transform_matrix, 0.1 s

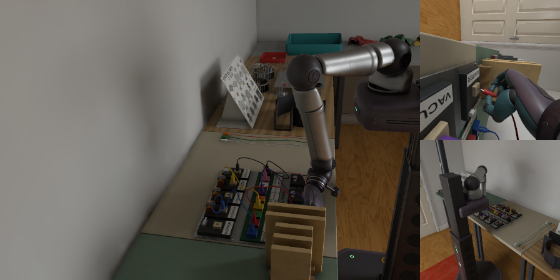R 319 350 56, 65 44 -62, -49 86 10, 3, tips 19 34 106, 18 58 108, 6 45 65, -10 42 58, -21 42 52. Base. Camera 279 1360 885, 25 -85 -46, -97 -25 -6
matrix: -0.580 -0.493 0.649 0.319 -0.238 0.864 0.444 0.350 -0.779 0.103 -0.618 0.056; gripper: 0.003; thumb: 0.019 0.034 0.106; index: 0.018 0.058 0.108; middle: 0.006 0.045 0.065; ring: -0.010 0.042 0.058; little: -0.021 0.042 0.052
base: 0.000 0.000 0.000

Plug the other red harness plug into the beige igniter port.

matrix: -0.580 -0.493 0.649 0.316 -0.238 0.864 0.444 0.349 -0.779 0.104 -0.618 0.050; gripper: 0.000; thumb: 0.019 0.037 0.104; index: 0.020 0.053 0.106; middle: 0.006 0.045 0.064
